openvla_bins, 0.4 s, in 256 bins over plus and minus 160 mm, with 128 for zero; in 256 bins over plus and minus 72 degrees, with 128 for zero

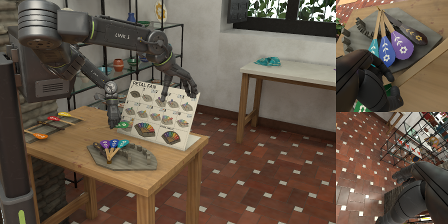R 27 -48 1077, -2 93 36, 85 -17 50, 81, tips 13 -10 103, 18 89 104, 3 90 105, -11 90 102, -24 88 86. L -295 78 1801, -17 82 55, -36 -57 74, 5, tips 15 -26 90, 16 -48 92, 6 -38 53, -9 -36 47, -18 -35 42. Base. Camera 1639, 2 -93 -36

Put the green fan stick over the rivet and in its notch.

128 128 128 128 128 128 255 128 128 128 128 128 128 128 128 128 128 128 128 128 128 128 154 142 92 122 109 118 0 128 128 128 128 128 128 128 128 128 128 128 128 128 128 128 128 128 128
